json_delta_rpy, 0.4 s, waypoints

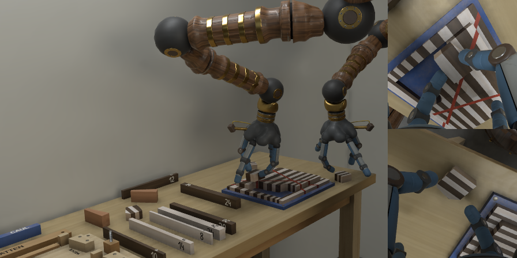R 397 -179 62, 1 -20 -98, 29 94 -18, 64, tips 0 -42 179, 144 0 159, 0 42 179, -146 0 158. L 499 156 91, 20 5 -98, 94 26 21, 30, tips 0 26 179, 116 0 177, 1 -24 178, -121 0 175. Base. Camera -682 1307 590, 78 -59 -21, -61 -79 -4

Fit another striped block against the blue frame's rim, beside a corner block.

{"right": {"position": {"x": 0.2, "y": 0.2, "z": -0.3}, "thumb": {"thumb_x": 0.0, "thumb_y": -0.1, "thumb_z": 0.0}, "index": {"index_x": 2.3, "index_y": 0.0, "index_z": -1.6}, "middle": {"middle_x": 0.0, "middle_y": 0.2, "middle_z": -0.3}, "ring": {"ring_x": -0.4, "ring_y": 0.0, "ring_z": 0.4}}, "left": {"position": {"x": -10.1, "y": -3.2, "z": -9.1}, "rotation": {"roll": -0.2, "pitch": 0.5, "yaw": -0.5}, "grip": 0.08, "thumb": {"thumb_x": 0.0, "thumb_y": -15.9, "thumb_z": -8.8}, "index": {"index_x": 0.2, "index_y": 0.0, "index_z": -0.2}, "middle": {"middle_x": -1.3, "middle_y": 18.5, "middle_z": -9.5}, "ring": {"ring_x": 4.3, "ring_y": 0.0, "ring_z": 2.1}}, "base": {"forward": 0.0, "left": 0.1, "turn_left": 0.0}}
